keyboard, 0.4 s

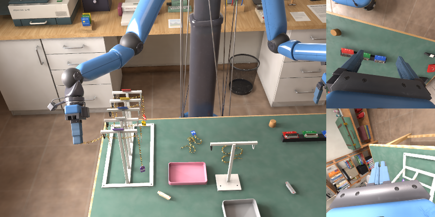R -327 827 788, 8 71 -70, -1 71 71, 5. L 672 901 1069, 0 100 0, 100 0 6, 94. Base. Camera 1055, -2 66 75, 100 3 0

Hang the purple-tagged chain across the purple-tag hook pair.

R> d15 f53 s1 q2 l2 x5
